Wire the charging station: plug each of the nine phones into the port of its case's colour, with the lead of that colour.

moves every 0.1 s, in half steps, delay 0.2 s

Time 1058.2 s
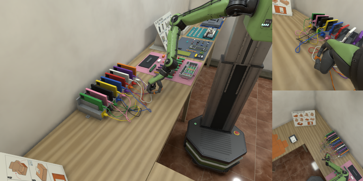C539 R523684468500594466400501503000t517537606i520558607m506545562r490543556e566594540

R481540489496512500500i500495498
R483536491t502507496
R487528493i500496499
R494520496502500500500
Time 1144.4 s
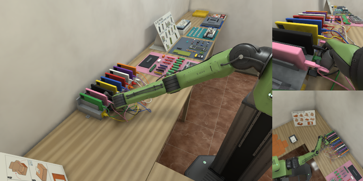C539 R459691452451584522550506587004t517533606i518561608m506544569r490541561e541635431

Rt501497501m500501504
R500502500m500501504
hold
R500500500501500502500
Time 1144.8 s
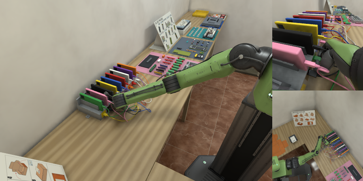C539 R459691453451584522550506586007t518531606i518563608m506544576r490540566e541635431

R502496499502500503500m500500501
R506494498503500505500
R511492495505500504500m500500499
R516492495504500507500t500501500
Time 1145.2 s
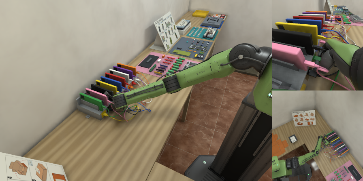C539 R460690452449583523549507587008t518530607i518563608m506544576r490540566e542635432

R513492494503500505500
Rm500500499
hold
hold
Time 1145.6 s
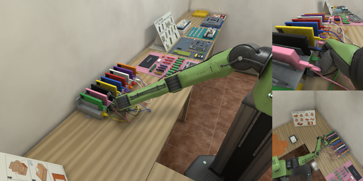C539 R462689451447581525549506587008t518531607i518563608m506544575r490540566e545637435

R506496498502500503500t500499499i500501500
R512492497503500505500
R518490498505500508500
R521486499506500510500
R523484499506502510500
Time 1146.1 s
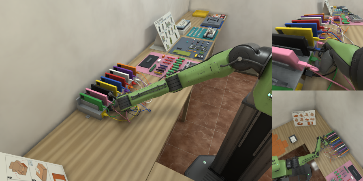C539 R463688451445579526549506587009t518530606i518564608m506544575r490540566e547637437

R525482498506502510500
R526480496506500510500
R525476494506500510500
R524472490505500508500
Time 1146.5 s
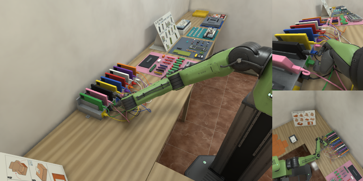C539 R468685451439573530549506587009t518530606i518564608m506544575r490540566e551637443

R525470484504500507500
R527470476503500505500
R528470473
R528470473503502501500
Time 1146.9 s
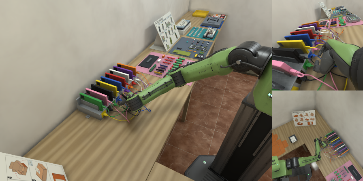C539 R473679448435569532549506587009t518530606i518564608m506544575r490540566e553636448

R527472476
R516482485502500499500
R506492494
hold
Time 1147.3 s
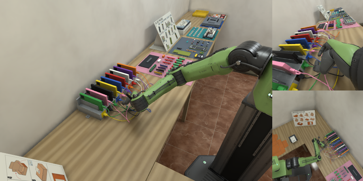C539 R478673443434568533549505587009t518530606i518564608m506544575r490540566e554636449

hold
B504500500
B516500500
B529500500
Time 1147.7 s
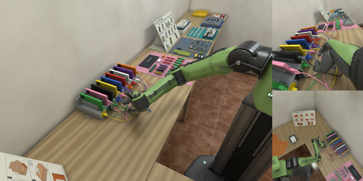C539 R478672443435568533549504587009t518530606i518564608m506544575r490540566e553636448

B534500500
B527500500
hold
hold
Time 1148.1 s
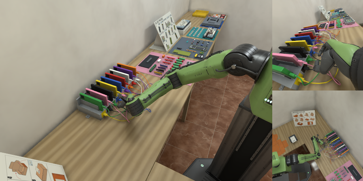C539 R468673433435568534549504587009t518530606i518564608m506544575r490540566e545636440

hold
hold
R497502495
hold
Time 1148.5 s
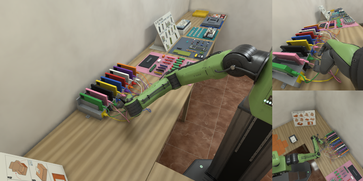C539 R470672435435568533549504587009t518530606i518564608m506544575r490540566e545636440

hold
hold
hold
hold
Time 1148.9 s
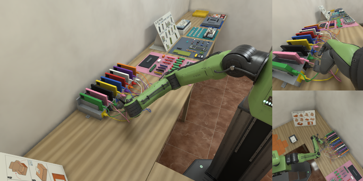C539 R470672434435568533549504587009t518530606i518564608m506544575r490540566e545636440

R493518507497500499500
R486536516
R483542518495500496500
R482538516497500495500
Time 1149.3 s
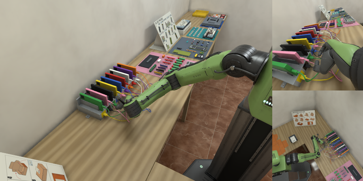C539 R468676436435568533549505587009t518530606i518564608m506544575r490540566e545636440

R484532512497500495500
R486526511497500495500
R492514505
hold
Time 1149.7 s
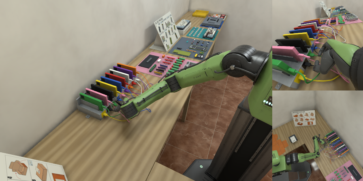C539 R465683439438572531549505587009t518530606i518564608m506544575r490540566e544638437

hold
R500500500
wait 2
R492510503498500497500
R484522505496498493500
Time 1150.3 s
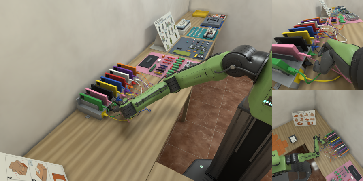C539 R464684439438572531549506587009t518530606i518564608m506544575r490540566e544638437

R479526501495498492500
R479524497494500490500
R478518495494500490500
R481516496494500490500
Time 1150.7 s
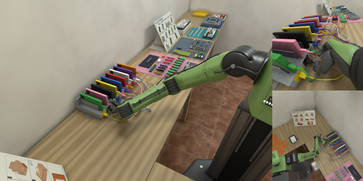C539 R461689439442577528549506587009t518530606i518564608m506544575r490540566e542639432

R485512498496500493500
R488508500497500495500
hold
R498500501
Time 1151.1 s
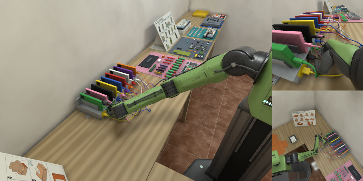C539 R457692439446581525550506587009t518530606i518564608m506544575r490540566e539639427

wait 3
R498500501t499504500i500496500
R497500502i500495500
R497500502t500504500i501495500
Ri500495500
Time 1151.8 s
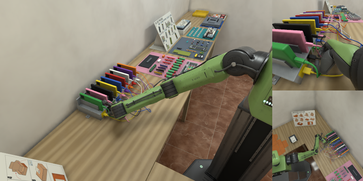C539 R457692439447581525550506587006t517532606i518562608m506544574r490540566e538639427

Rt500502500i500499500
Rt500499500
Rt500501499i501496498m500500499r500500499
Rt501504497i502492496m500500497r500500497
Rt501506497i502491496m500500497
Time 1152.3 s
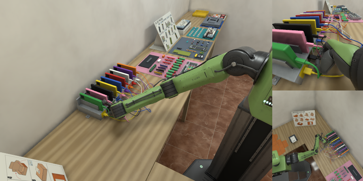C539 R457692439447581525550506587002t517534606i518560608m506544574r490540566e538639427

Rt501506498i502491496m500500497r500500497
Ri501492496m500500497r500500497
Rm500500497
Ri501491495m500500497r500500497
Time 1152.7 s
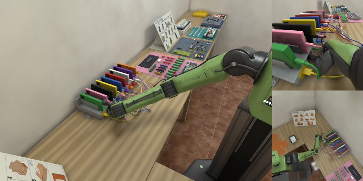C539 R457692440447581525550506586000t518537605i519558608m506544570r490540562e538639427

Rt500505497m500500497
Rt501507497i502489495m500500497r500501497
R497500499t501508496i502488494m500500497r500501497
R497500502i502488493m500500497
R492500503t501509495i501487492m500501498r500501498
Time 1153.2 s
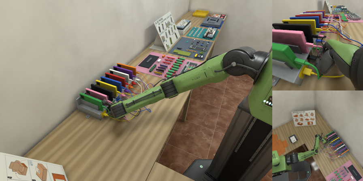C539 R457692440447581525550506586000t518537605i520558609m506544566r490541558e538639427

R490500504500498500500
R488500503m500501499r500502499
R489502502499498498500t503509496i501487493
R489502502
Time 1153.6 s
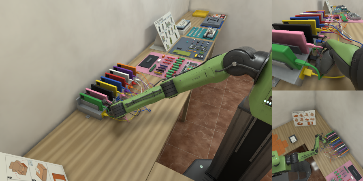C539 R457692440447581525550506587000t515537605i519558609m506545563r490542556e538639427

R488502503
hold
hold
hold
hold
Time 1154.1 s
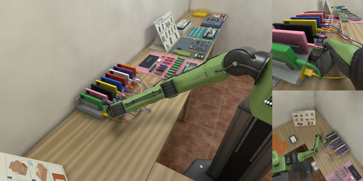C539 R456692440447581525549506587000t515537605i519558609m506545563r490544556e537638426

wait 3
R486502504t505514493i503483490
R484502505499500498500i503482489
R483502506t505515492
R483504506497500499500
hold
hold
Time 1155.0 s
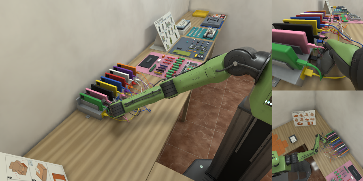C539 R456691441448582525550505586000t514537604i518558608m506545563r490544556e537638426

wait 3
R483504506
hold
hold
R488504503498498501500t505512495i503484491
R491502501499498503500t505510496i503486492
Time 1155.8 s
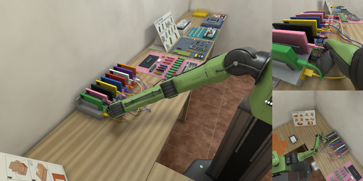C539 R456691441448582525550506586000t514537604i518558608m506545563r490544556e537638426

R497502499501498502500t504508496i502488493
R501502497501498502500t504507497i502489494
hold
Rt503506498i502490495
